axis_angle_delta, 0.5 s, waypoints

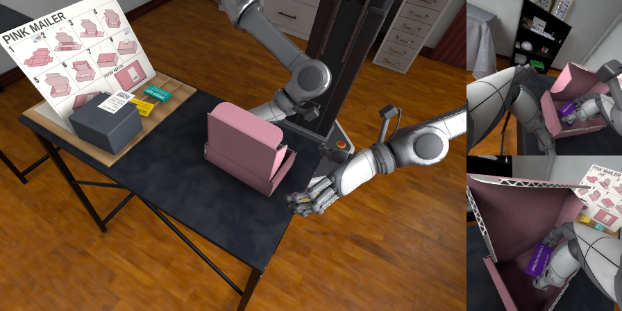R 650 -3 767, 29 13 -95, 45 -89 2, 79, tips 11 4 134, 25 100 136, 7 99 136, -11 47 60. L 648 122 816, -3 -85 -53, -100 0 5, 104, tips 6 39 115, 25 -143 112, 6 -143 112, -11 -143 108. Base. Camera 1060 160 1308, -57 -28 -78, -52 85 7

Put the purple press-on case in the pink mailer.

right position: 0.1 -0.2 -0.4; rotation: 0.66 -0.63 -0.41 0.1; gripper: 6.4; thumb: -0.1 1.2 0.0; index: 0.0 -0.4 0.1; middle: 0.0 -0.7 -0.1; ring: 0.0 0.0 0.0
left position: 0.0 0.0 0.1; rotation: 0.73 -0.17 -0.67 0.5; thumb: 0.0 -0.1 0.1; index: 0.0 0.0 0.0; middle: 0.0 0.1 0.1; ring: 0.0 0.1 0.1
base: 0.0 0.0 0.0
